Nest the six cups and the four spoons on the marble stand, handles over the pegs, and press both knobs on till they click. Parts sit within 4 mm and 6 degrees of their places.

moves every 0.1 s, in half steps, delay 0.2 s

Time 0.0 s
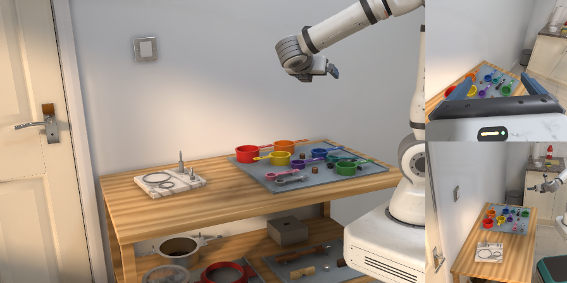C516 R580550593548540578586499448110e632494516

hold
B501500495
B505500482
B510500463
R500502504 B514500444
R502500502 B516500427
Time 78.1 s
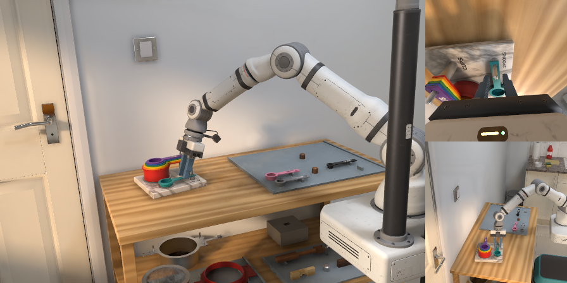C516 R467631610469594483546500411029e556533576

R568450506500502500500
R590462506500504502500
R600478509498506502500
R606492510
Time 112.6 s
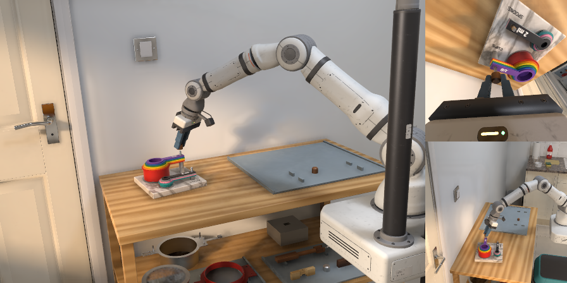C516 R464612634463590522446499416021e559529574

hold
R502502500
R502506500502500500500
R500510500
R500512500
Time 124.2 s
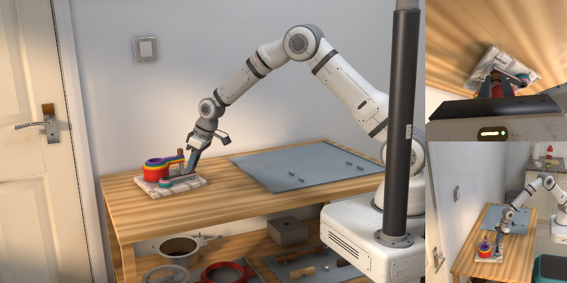C516 R474626614463592514462499407021e563522568

hold
R500494500
R500486500
R500484500
R500486500
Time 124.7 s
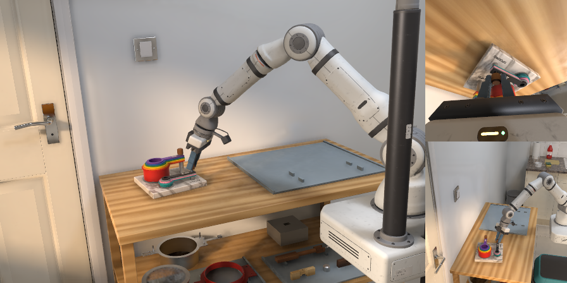C516 R474624614463592514462499407021e564521567

R500492500
hold
hold
hold
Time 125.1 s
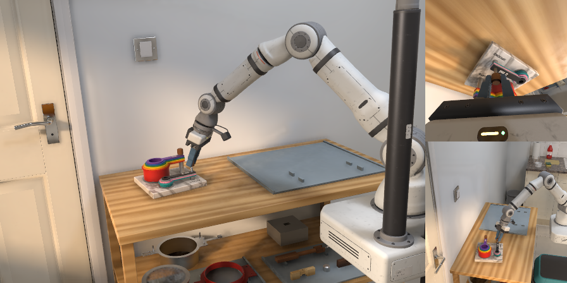C516 R474622614463592514462499407021e565520567

hold
R502502500
R502506500
R500510500
R500512498
R500512498
R500510500
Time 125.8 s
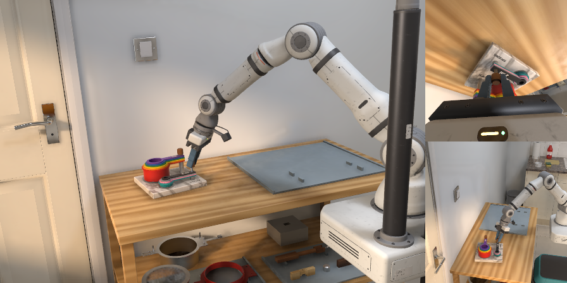C516 R475624614463592514462499407021e564521567

R500508500
R500506500500500500512
hold
hold
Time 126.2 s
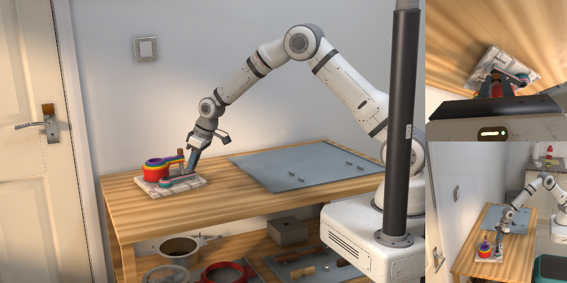C516 R475626614463592514462499407021e563522568

hold
R500496500
R498486502
R496476502
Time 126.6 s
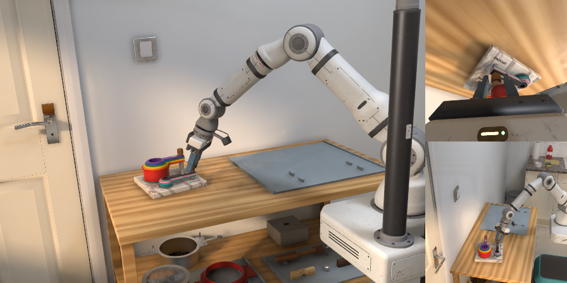C516 R475626614463592514462499407033e563522568

R494472501
R494476503
R496486502
hold
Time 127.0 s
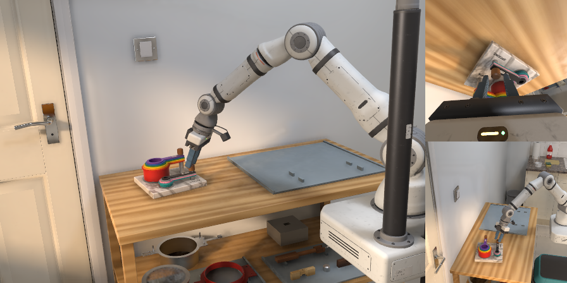C516 R474621615463592514462499407033e564521567

R500498500
R500498500500500500476
hold
R500500500
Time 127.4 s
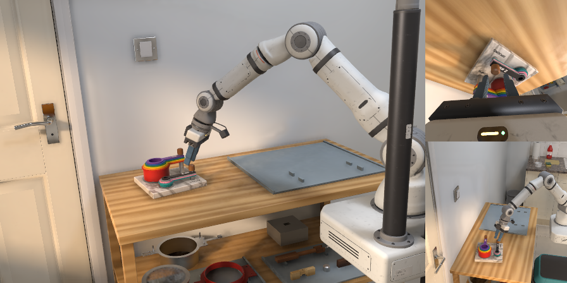C516 R473620615463592514462499407033e564520567

hold
hold
hold
hold
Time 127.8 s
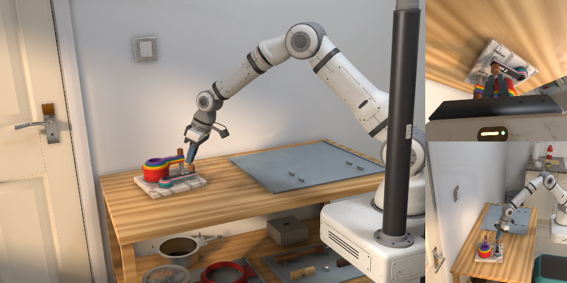C516 R473620615463592514462499407008e564521567

R500504500
R500508500
R500514500
R500516500
R502520500
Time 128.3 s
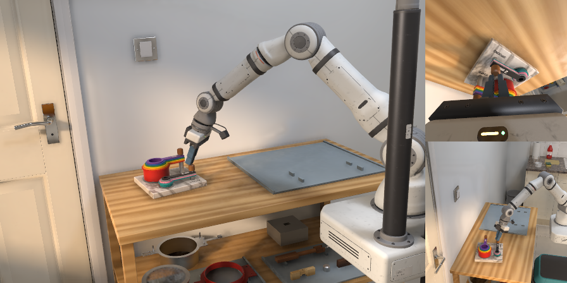C516 R473621615463592514462499407008e564521567

R502526500
hold
hold
R502514500
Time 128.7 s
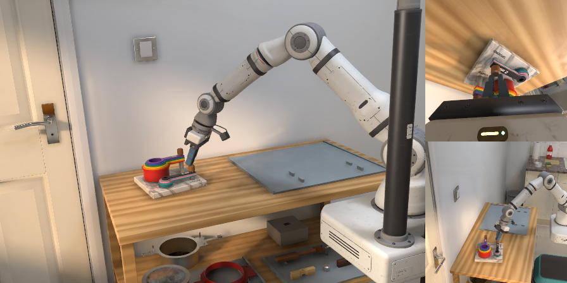C516 R473622615462591515462499407008e564521567

R502502500498500498512
R502496500
R500490500500500498525
hold
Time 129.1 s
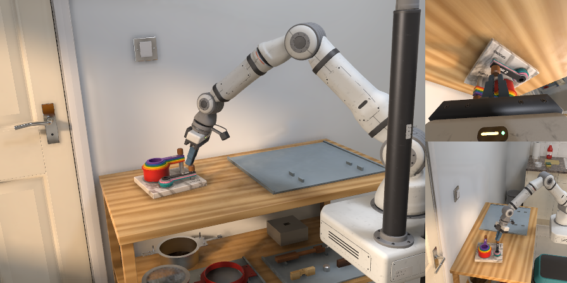C516 R473622615463592514463499407009e564521567

hold
hold
R502500500
R504508498
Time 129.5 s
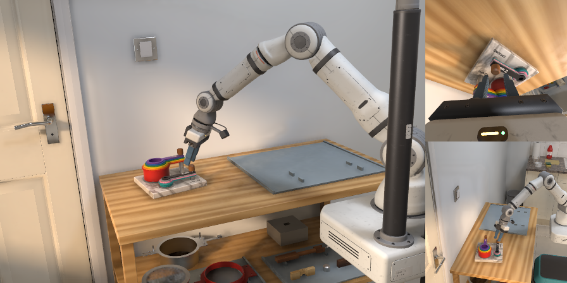C516 R473620615463592514462499407033e564521567

R506516497
R506522497
R506522497
R504514498
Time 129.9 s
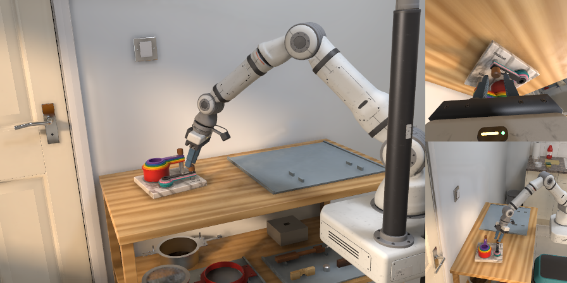C516 R474624614463592514463499407033e564521567

hold
hold
R500500500500500500478
hold
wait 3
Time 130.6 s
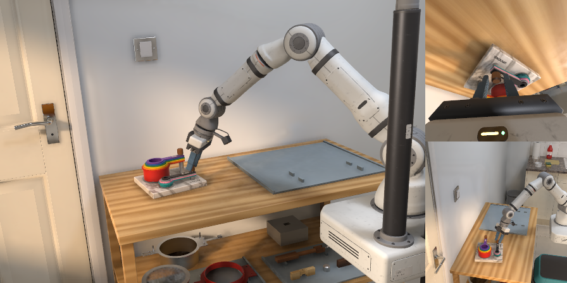C516 R475625614463592514463499407033e564521568

hold
hold
hold
hold
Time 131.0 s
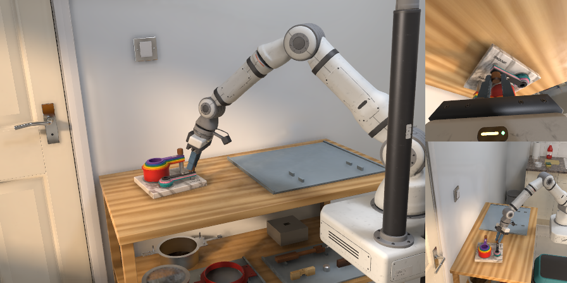C516 R475625614463592514463499407021e564521568

R500496500
R500494500
R500492500
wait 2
R500496500500500502512
hold
R500498500
R502500498
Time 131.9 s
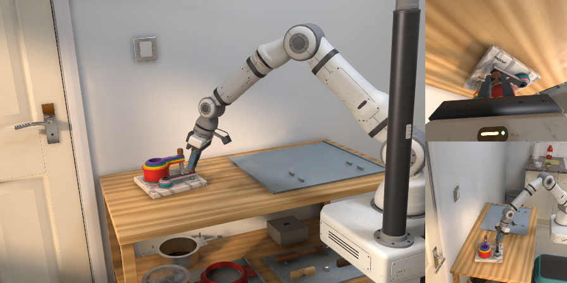C516 R474625614463592514462499407029e564521568

R502482498
R502456498500500500510
R506432497
R515422492500500500511
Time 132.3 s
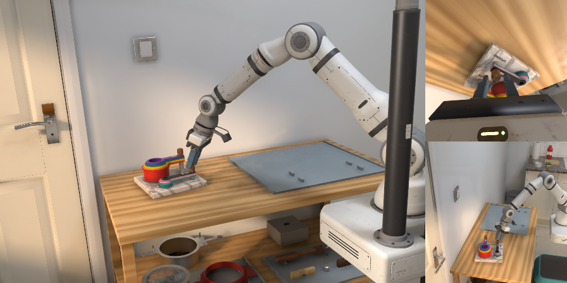C516 R475620614463592514463499407042e566519567

R528416485
R537420478
R537438478
R530460483
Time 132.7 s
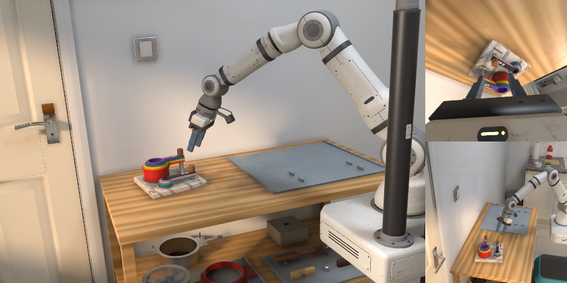C516 R480603611462592514463499407053e575511561

R517482492
R506494497
hold
hold
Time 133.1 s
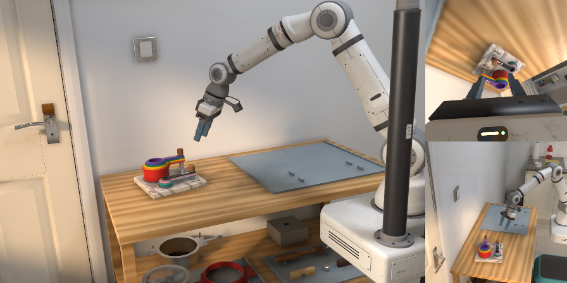C516 R485598609463592514463499407053e580507558

hold
hold
hold
R500500500
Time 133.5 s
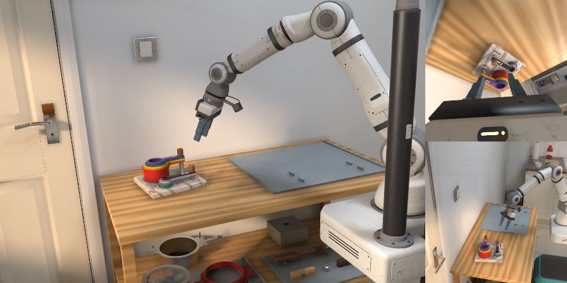C516 R485598609463592514463499407053e580507558

hold
hold
hold
hold
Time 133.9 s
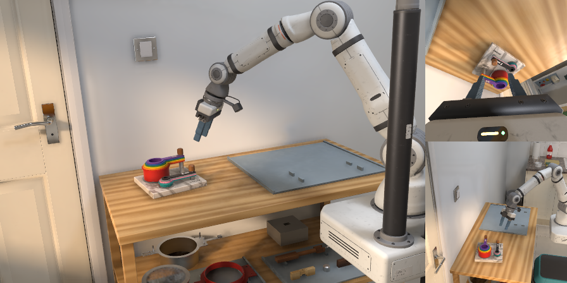C516 R484598609463592514463499407053e580507558

done
